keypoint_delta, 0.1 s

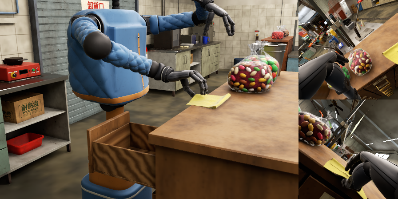R 197 274 1139, 56 77 -31, 67 -64 -37, 24, tips 17 25 124, 25 66 125, 6 63 125, -14 65 121. L 310 55 1401, 0 100 0, -88 0 48, 96, tips 17 13 122, 29 -106 123, 6 -107 125, -18 -107 121. Camera 1328, 0 25 97, 100 1 0

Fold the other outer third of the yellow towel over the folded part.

R498500502505495496493507503t500505500i499494500m500494500r501494500 L500500500
